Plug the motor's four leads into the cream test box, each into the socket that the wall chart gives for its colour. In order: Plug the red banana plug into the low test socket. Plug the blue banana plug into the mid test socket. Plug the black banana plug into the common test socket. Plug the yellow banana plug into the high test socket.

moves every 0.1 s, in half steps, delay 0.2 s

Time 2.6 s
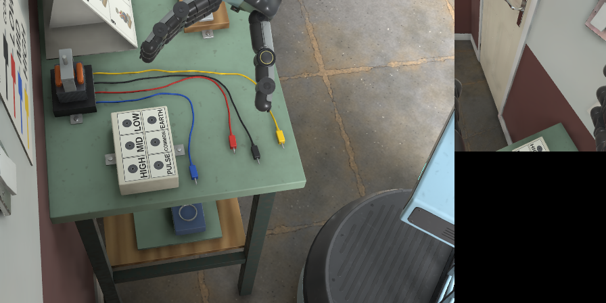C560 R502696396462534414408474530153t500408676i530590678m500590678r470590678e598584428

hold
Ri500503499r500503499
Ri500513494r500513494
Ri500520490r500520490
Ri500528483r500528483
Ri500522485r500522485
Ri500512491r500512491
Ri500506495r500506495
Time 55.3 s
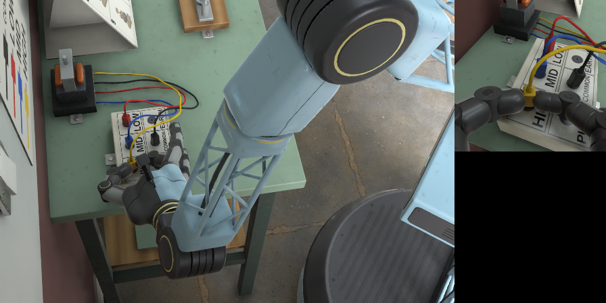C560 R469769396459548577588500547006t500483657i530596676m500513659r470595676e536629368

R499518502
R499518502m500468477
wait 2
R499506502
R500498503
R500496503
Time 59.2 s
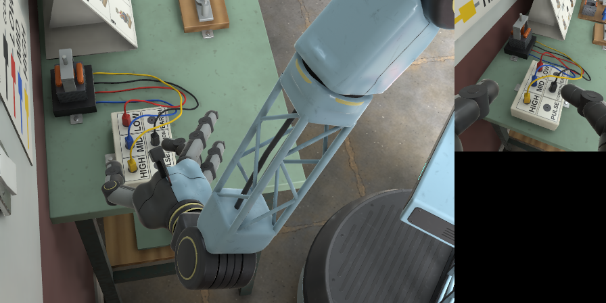C560 R477736381459548577588499547072t500451676i530625657m500547678r470625657e557607369

hold
hold
hold
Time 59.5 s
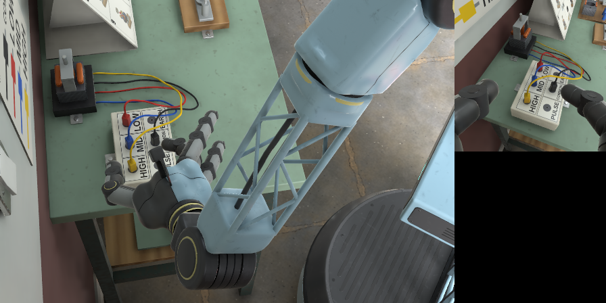C560 R477736381459548577588499547072t500451676i530625657m500547678r470625657e557607369

done
